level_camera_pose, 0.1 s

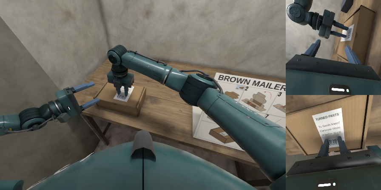R -105 411 386, -6 100 1, 96 6 -27, 30. L -213 345 323, 72 11 68, -4 99 -12, 80. Base. Head 0 48. Camera 510, 0 74 67, 100 0 0
R474603347494600501596506473030 L447586331572511568496599488080 B500500500 E500500

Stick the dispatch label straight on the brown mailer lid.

R472605341494600501596506473030 L445584331572511568496599488080 E499500
